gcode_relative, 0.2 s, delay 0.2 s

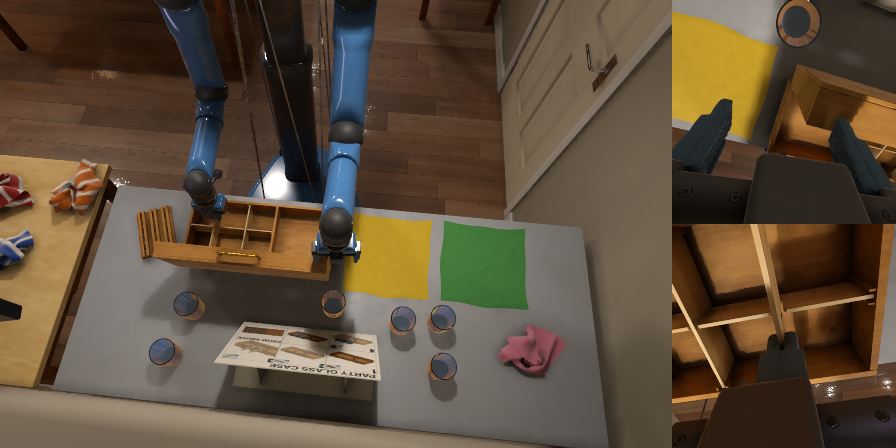R 411 -224 920, 0 0 -100, -11 -99 0, 3. L 617 164 1106, 0 0 -100, 0 -100 0, 94. Base. Camera 1005 161 2255, -39 0 -92, 1 100 0

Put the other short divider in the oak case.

T1 G91 G1 X0.0 Y-0.1 Z-4.9 A0.0 B0.0 C0.0 S0.0
